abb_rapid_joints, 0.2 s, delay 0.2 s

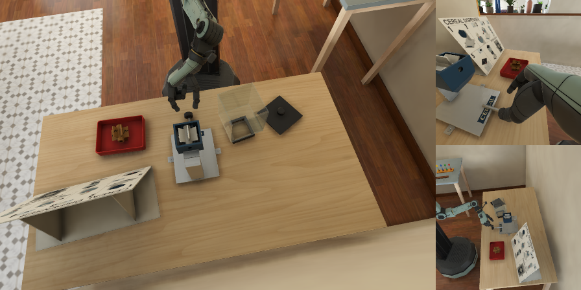R joints -25 6 97 -42 -79 110, 633 95 923, 54 15 -83, 27 -96 0, 28, tips 19 24 149, 19 89 150, 8 53 90, -13 48 80. Torso joints 749. Base. Camera 1094 282 1679, -39 -6 -92, -11 99 -3
MoveAbsJ [-24.6,5.6,97.4,-42.5,-79.0,109.9], vmax, fine, tool0;
g_MoveTo 28.2;
Set_thumb [19.2,23.8,149.1];
Set_index [19.4,89.4,150.2];
Set_middle [8.2,52.7,89.5];
Set_ring [-13.4,48.5,79.7];
Set_torso [748.7];
Set_base [0.0,0.0,0.0];

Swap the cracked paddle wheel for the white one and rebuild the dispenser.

MoveAbsJ [-25.1,1.6,97.7,-42.7,-77.0,112.0], vmax, fine, tool0;
g_MoveTo 28.1;
Set_thumb [19.2,24.0,149.1];
Set_index [19.3,88.8,150.2];
Set_middle [8.1,53.2,89.4];
Set_ring [-13.4,48.8,79.8];
